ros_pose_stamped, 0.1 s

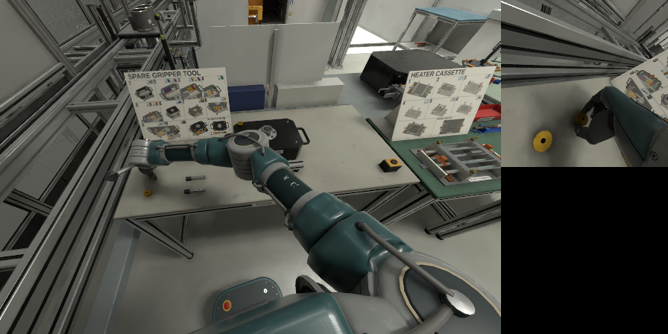R 615 248 865, 1 2 -100, 86 51 1, 12, tips 15 27 125, 15 66 126, 6 44 74, -10 40 66, -22 39 60. Base. Head -17 52. Camera 126 -22 1423, 59 -18 -79, -29 -96 0
pose: {position: {x: 0.6151, y: 0.2480, z: 0.8653}, orientation: {x: -0.497, y: -0.868, z: -0.009, w: 0.002}}
gripper: {position: 0.0124}
thumb: {thumb_x: 0.0150, thumb_y: 0.0272, thumb_z: 0.1246}
index: {index_x: 0.0154, index_y: 0.0656, index_z: 0.1258}
middle: {middle_x: 0.0063, middle_y: 0.0436, middle_z: 0.0742}
ring: {ring_x: -0.0102, ring_y: 0.0403, ring_z: 0.0658}
little: {little_x: -0.0216, little_y: 0.0388, little_z: 0.0597}
base: {forward: 0.0000, left: 0.0000, turn_left: 0.000}
head: {pan: -0.295, tilt: 0.908}

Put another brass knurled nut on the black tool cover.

pose: {position: {x: 0.6148, y: 0.2472, z: 0.8638}, orientation: {x: -0.497, y: -0.867, z: -0.009, w: 0.002}}
gripper: {position: 0.0000}
thumb: {thumb_x: 0.0160, thumb_y: 0.0373, thumb_z: 0.1216}
index: {index_x: 0.0168, index_y: 0.0554, index_z: 0.1228}
middle: {middle_x: 0.0063, middle_y: 0.0436, middle_z: 0.0712}
ring: {ring_x: -0.0102, ring_y: 0.0403, ring_z: 0.0628}
little: {little_x: -0.0206, little_y: 0.0388, little_z: 0.0567}
base: {forward: 0.0002, left: -0.0001, turn_left: 0.000}
